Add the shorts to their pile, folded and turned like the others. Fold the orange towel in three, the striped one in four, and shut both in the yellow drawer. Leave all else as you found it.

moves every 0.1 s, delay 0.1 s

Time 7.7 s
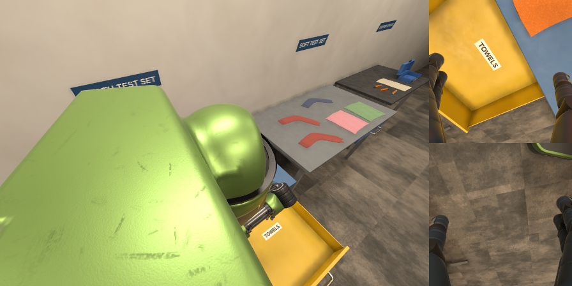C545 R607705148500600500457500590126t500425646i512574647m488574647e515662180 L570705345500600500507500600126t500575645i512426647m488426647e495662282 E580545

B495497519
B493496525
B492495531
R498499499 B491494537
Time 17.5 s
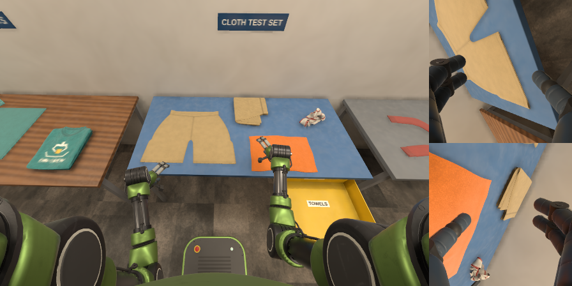C554 R568695388484553584460419543068t500459645i512544647m488544647e555654264 L427697345523569568455570444080t500548646i512451647m488451647e446654234 E500555

R492497519503519516500t500494500i500502499m500502499 L506500501500482489500t500497500i500502500m500502500
R492498518503519516500t500497500i500499500m500499500 L506500500499482489500t500493500i500507500m500507500
R492498516502519516500 L506500500499482489500t500506500i500497500m500497500
R493499515501518516500 L505501499499483489500t500505500
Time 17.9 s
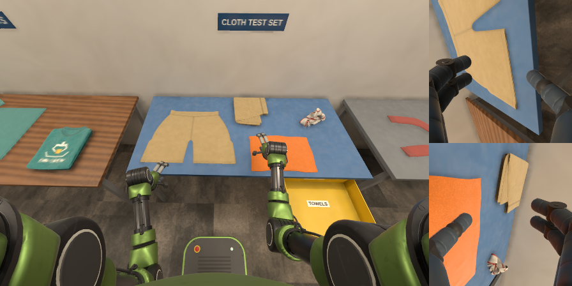C554 R566695394494548588484413546073t500455645i512545647m488545647e555653268 L429697346517567572477574436065t500540645i512458647m488458647e446654233 E500555

R494499510501513511500 L503501498499488492500
R497500505500507506500
hold
hold
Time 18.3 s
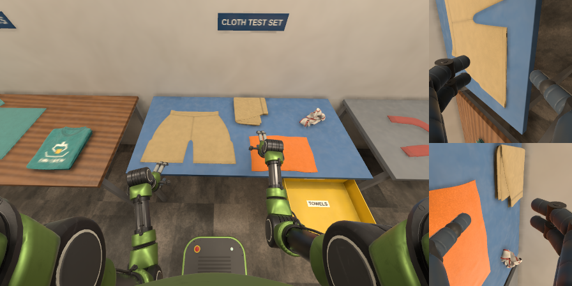C554 R564695397499547588498412547073t500454645i512545647m488545647e555652270 L430698346514567573489574434073t500546645i512456647m488456647e446654233 E500555

hold
R498500503500506505500 L502500499499494497500t500499500
R495501508500512511500t500506500i500496500m500496500 L504501498498488493500t500494500i500504500m500504500
R492502511500517515500t500503500i500497500m500497500 L505502497497484490500t500497500i500503500m500503500
R491502511499519516500t500508499i500494499m500494499 L505503495496483490500t500491499i500507499m500507499
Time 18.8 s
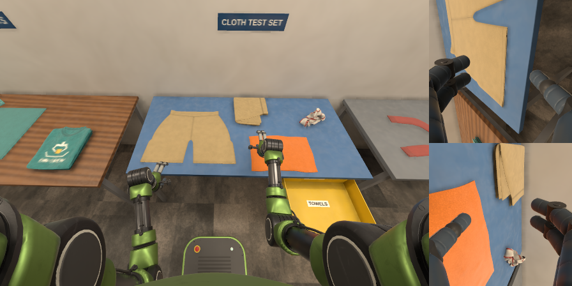C554 R564695399503547588508412547069t500457646i512543647m488543647e555652272 L431698346511567573497574432069t500543645i512457647m488457647e446654233 E500555

R490503509498519516500t500518497i500486498m500486498 L505504494496483490500t500498500i500503500m500503500
R490503508497519516500t500502500i500498500m500498500 L505504493495482490500t500491499i500506499m500506499
R490505506497519516500t500498501i500500501m500500501 L505504493495482490500t500500501i500501500m500501500
R489505506496519517500t500494502i500502501m500502501 L505504492494482490500t500499500i500503500m500503500
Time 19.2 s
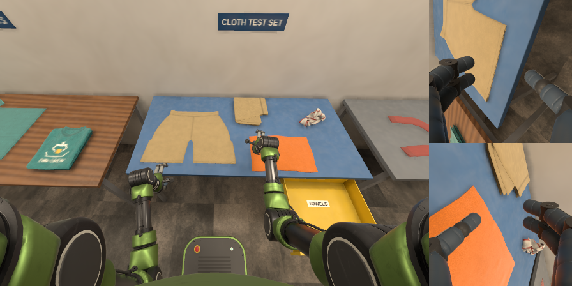C554 R561696402513550585534417544051t500467645i512535646m488535646e554650276 L432700344504570571519569431057t500537645i512462646m488462646e446654232 E500555

R488507505496519517500 L505505491494483490500
R487507504495519516500i500499500m500499500 L505505490494483490500t500499500i500503500m500503500
R486507502495519516500t500507499i500495499m500495499 L506505489493484491500t500493499i500504500m500504500
R486507501494519515500t500504500i500496500m500496500 L506505489493484491500t500497500i500503500m500503500
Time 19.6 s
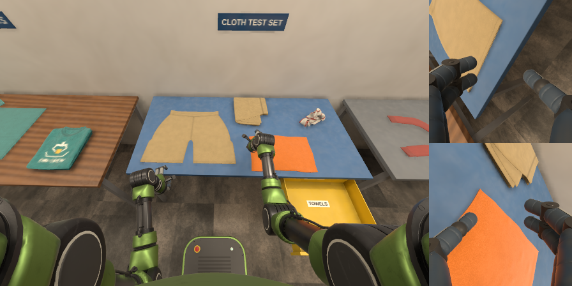C554 R557699404521558579557427538057t500462646i512537647m488537647e553649281 L434701341499575567540561432055t500537645i512464646m488464646e446654231 E500555

R485507500493518515500t500510498i500492499m500492499 L507506488492484491500t500491498i500507499m500507499
R484507499493518515500t500499500i500499500m500499500 L507506487492484491500t500501500i500501500m500501500
R483508498493518515500t500498500 L507506487491484492500t500502501
R482507497493518515500 L507505486491485492500
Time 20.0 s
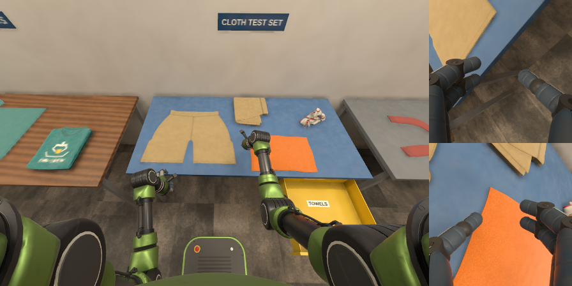C554 R552702404526567569575441529045t500469645i512531646m488531646e552647284 L436703337495581559558551436045t500531644i512469646m488469646e445654231 E500555

R481507496492517515500 L508505485491485493500
R480507495491517514500 L508505485491486493500
R480507494491517514500 L509505484491486493500
R480506494491517513500 L509504484490486493500
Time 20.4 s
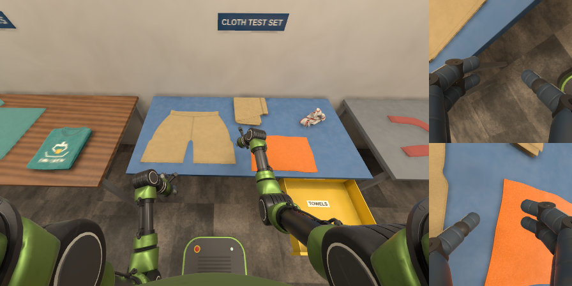C554 R546705403527577557588456517049t500466645i512532646m488532646e550646288 L438705333492587549572539442050t500534646i512468646m488468646e445654230 E500555

R478506492490516513500 L509504484490486493500
R477504492490515513500 L509503484490487493500
R477504491490515513500 L509503484490488494500
R477504491490515513500 L509503483489488494500
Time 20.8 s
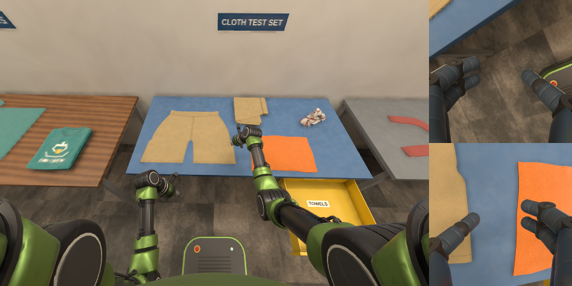C554 R539707400524587543596471504049t500466645i512532646m488532646e549644291 L441707327492592538583527451050t500534646i512468646m488468646e445653230 E500555

R476503491490515512500 L510502483489488495500
R476502491489515512500 L510502483489488495500
R476501490489514511500 L510501483490489495500
R476501490489514511500 L509501483490490495500
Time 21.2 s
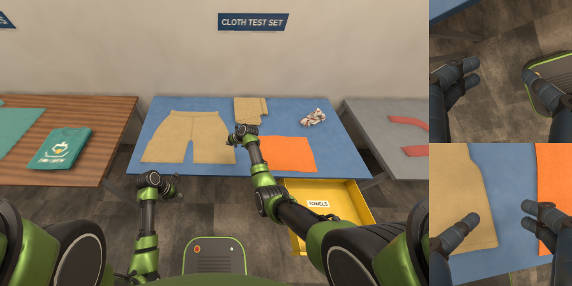C554 R531708397518594529598484490049t500466645i512532646m488532646e547642294 L444708322493597525590517460050t500534646i512468646m488468646e445653229 E500555

R476500490489513510500 L509500483490490495500
R476499489489513510500 L509500483489490496500
R476498489489512510500 L510500484489490496500
R476497490489512510500 L510499484490491496500
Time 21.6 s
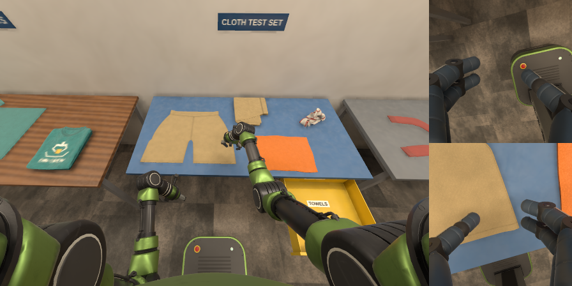C554 R523709394511598515597493476049t500466645i512532646m488532646e546641297 L447708316496599513595508469050t500534646i512468646m488468646e445653229 E500555

R476497490489512509500 L509499485490492496500
R478497491490511508500 L508498485491493497500
R484497493493507506500 L506499489493495498500
hold
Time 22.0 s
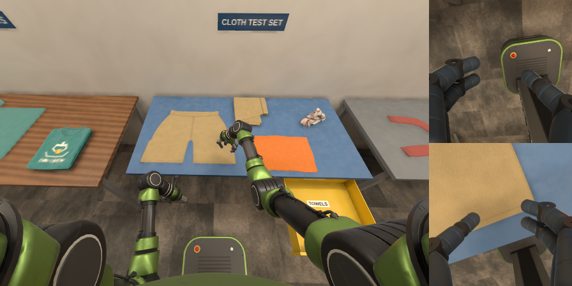C554 R515708391502600502593499464049t500466645i512532646m488532646e544639299 L450708311499600502597501477050t500534646i512468646m488468646e445653228 E500555

hold
hold
hold
hold
B504501502
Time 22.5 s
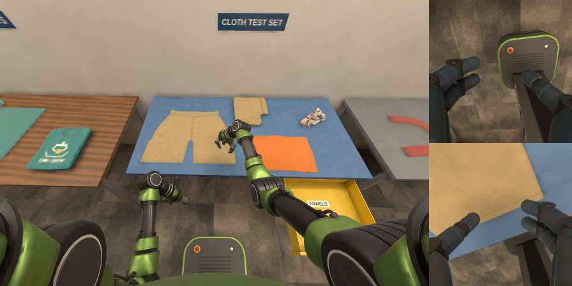C554 R514708390500600500593500463049t500466645i512532646m488532646e544639299 L451708310500600500598500479050t500534646i512468646m488468646e445653228 E500555

B510502505
B517504509
B524505512
B531507515
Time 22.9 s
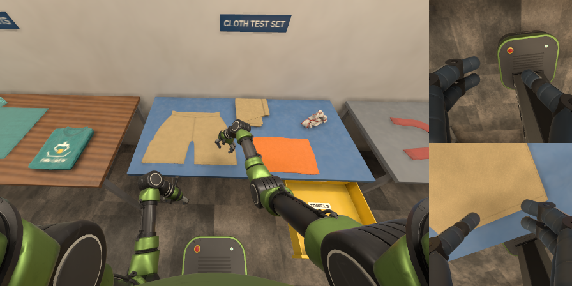C554 R515710391500600500593500464049t500466645i512532646m488532646e545641303 L452710311500600500598500480050t500534646i512468646m488468646e447656231 E500555

B538508518
B543509521
B548510524
B551512526
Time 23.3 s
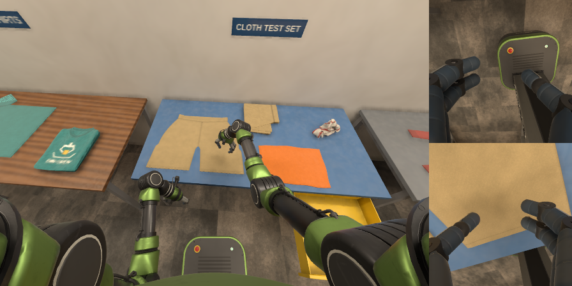C555 R516710395500600500593500464049t500466645i512532646m488532646e546641308 L454710314500600500598500480050t500534646i512468646m488468646e448655235 E500555

B555513527
B558514528
B560514529
B560514530
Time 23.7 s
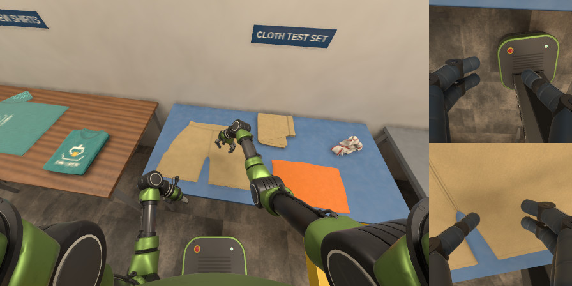C556 R513715391500600500594500465049t500466645i512532646m488532646e543646304 L451715310500600500598500481050t500534646i512468646m488468646e446661230 E500555

B560514530
R500499498 B559514530
B558513529
L500499498 B555512527
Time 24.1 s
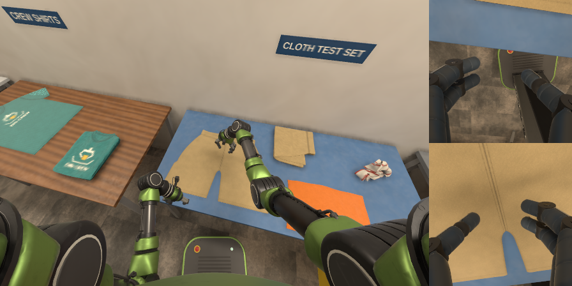C555 R511710392500600500594500465049t500466645i512532646m488532646e542641305 L450710311500600500598500481050t500534646i512468646m488468646e445655231 E500555

B551512525
B547511523
B542509521
B536508518
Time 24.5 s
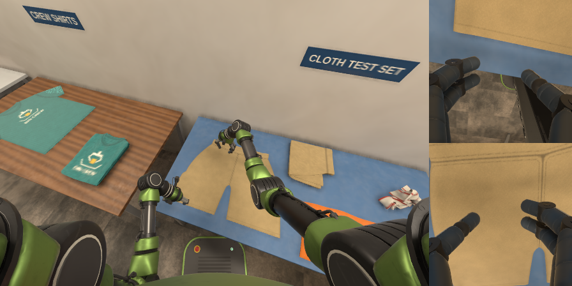C555 R509710391500600500593500464049t500466645i512532646m488532646e540641303 L447710311500600500598500480050t500534646i512468646m488468646e442655230 E500555

B530507515
B524505512
B517503509
B509502505
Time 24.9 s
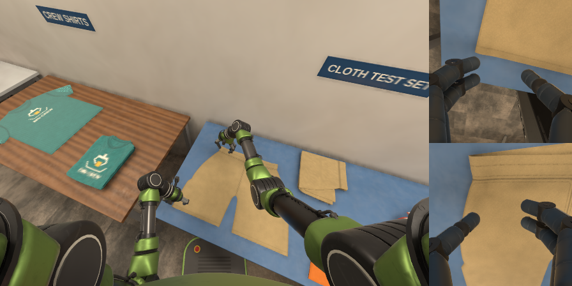C556 R516711386500600500593500463049t500466645i512532646m488532646e546642295 L453711306500600500598500479050t500534646i512468646m488468646e447656224 E500555

hold
hold
hold
hold
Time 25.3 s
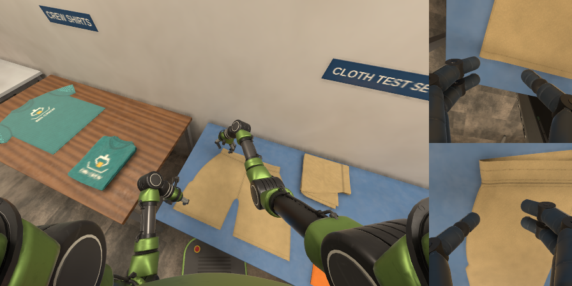C555 R515709385500600500593500463049t500466645i512532646m488532646e545641294 L452709305500600500598500479050t500534646i512468646m488468646e446655223 E500555

hold
E499501
R500500499 E485508
E461518
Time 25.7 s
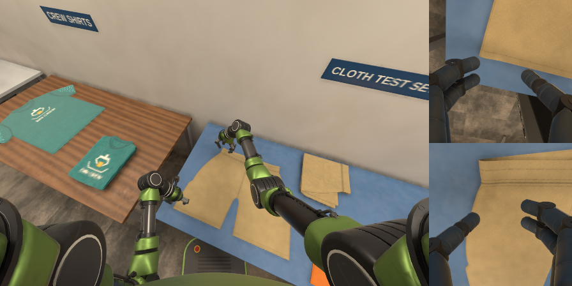C555 R515707385500600500593500463049t500466645i512532646m488532646e546638294 L452707305500600500598500479050t500534646i512468646m488468646e446652223 E500555

E442527
E441528
E459519
hold
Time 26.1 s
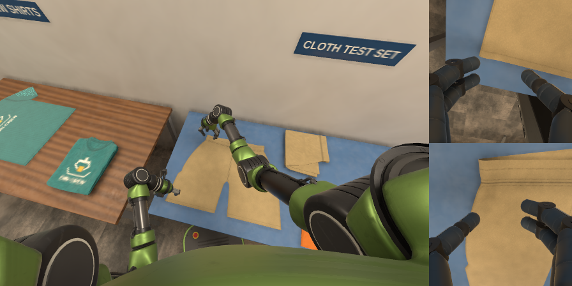C560 R493710386500600500597500477049t500466645i512532646m488532646e537641301 L443710298500600500600500494050t500534646i512468646m488468646e449655216 E488561

hold
hold
hold
hold
hold
